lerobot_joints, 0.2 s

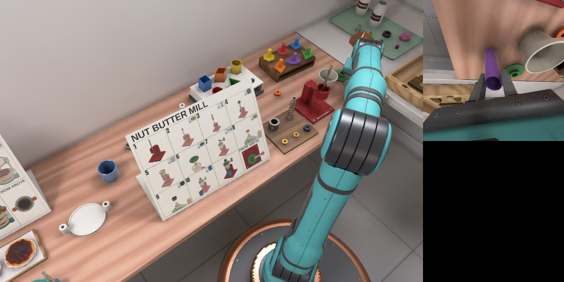R joints 70 1 110 -3 43 8, 290 -639 72, 11 -41 -90, 97 25 0, 31. Base. Camera -11 463 1006, 42 -43 -80, -72 -70 0
{"j1.pos": 69.5, "j2.pos": 0.9, "j3.pos": 110.5, "j4.pos": -3.4, "j5.pos": 43.4, "j6.pos": 8.2, "grip.pos": 28, "forward.pos": 0.0, "left.pos": 0.0, "turn_left.pos": 0.0}

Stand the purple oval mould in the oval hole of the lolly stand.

{"j1.pos": 69.5, "j2.pos": 0.3, "j3.pos": 108.5, "j4.pos": -3.3, "j5.pos": 46.0, "j6.pos": 8.1, "grip.pos": 26, "forward.pos": 0.0, "left.pos": -0.2, "turn_left.pos": 0.0}
